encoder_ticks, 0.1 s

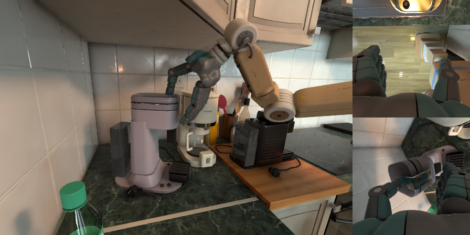R joints 45 57 93 -156 102 42, 643 -581 1226, 55 -49 -68, -50 46 -73, 93, tips 0 -25 177, 43 93 184, 14 93 184, -14 93 184, -43 93 184. L joints 27 141 120 -33 90 -64, 280 338 1315, 0 0 -100, 0 -100 0, 156, tips 0 97 180, 43 -93 183, 14 -93 183, -14 -93 183, -43 -93 183. Torso joints 545. Camera 789 -35 1291, -26 -93 -25, -97 26 2
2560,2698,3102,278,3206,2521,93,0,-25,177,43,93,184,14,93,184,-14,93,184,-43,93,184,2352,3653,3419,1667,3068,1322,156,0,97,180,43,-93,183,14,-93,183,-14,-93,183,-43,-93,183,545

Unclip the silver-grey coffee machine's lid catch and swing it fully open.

2556,2695,3116,285,3256,2549,102,0,-38,181,43,93,184,14,93,184,-14,93,184,-43,93,184,2352,3655,3418,1669,3068,1321,156,0,97,180,43,-93,183,14,-93,183,-14,-93,183,-43,-93,183,544
